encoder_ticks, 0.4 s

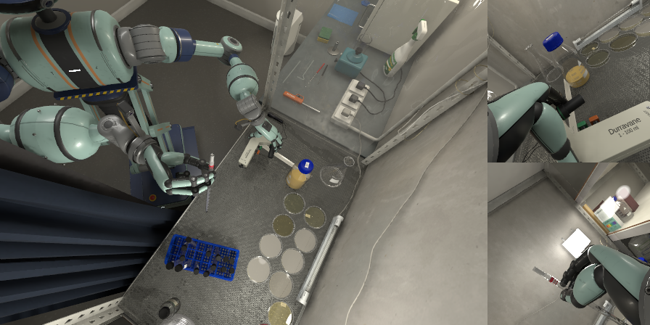R joints 108 -11 -92 71 -156 37 -15, 581 353 504, 15 98 -15, 99 -14 9, 3, tips 15 37 124, 24 54 125, 6 55 125, -10 43 56. L joints -40 53 42 121 34 -79 56, 336 594 82, -1 -1 -100, -61 -79 2, 96, tips 15 23 117, 21 -104 125, 4 -105 125, -12 -108 121. Torso joints 409. Camera 751 368 945, -37 13 -92, 22 97 5
3275,1922,1003,2852,277,2474,1877,3,15,37,124,24,54,125,6,55,125,-10,43,56,1590,2652,2529,3424,2440,1148,2690,96,15,23,117,21,-104,125,4,-105,125,-12,-108,121,409

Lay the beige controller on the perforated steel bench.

3275,1923,1003,2853,276,2474,1877,0,16,52,119,22,46,122,5,49,122,-10,42,56,1591,2653,2530,3424,2441,1148,2690,96,12,5,123,20,-79,129,5,-88,126,-12,-101,123,409
